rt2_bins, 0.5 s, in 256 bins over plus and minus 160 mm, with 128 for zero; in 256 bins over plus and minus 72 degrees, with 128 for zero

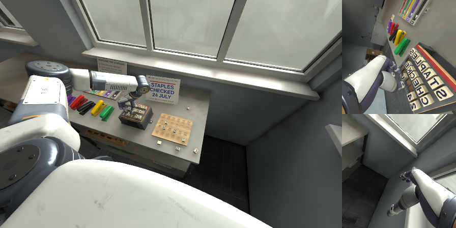R 347 -471 304, 0 0 -100, 100 0 0, 96, tips 15 -12 123, 21 106 124, 4 106 125, -13 107 122, -28 104 102. L 425 439 116, -40 -3 -92, 7 -100 0, 11, tips 15 -28 125, 16 -66 126, 6 -43 74, -10 -41 64, -22 -39 59. Base. Head 22 53. Camera 119 28 676, 56 23 -80, 38 -93 0

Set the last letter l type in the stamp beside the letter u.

0 128 128 128 128 128 128 0 128 128 128 128 128 128 128 128 128 128 128 128 128 128 128 185 56 138 129 118 84 223 128 128 128 128 128 128 128 128 128 128 129 129 128 128 128 128 128 128 128 128
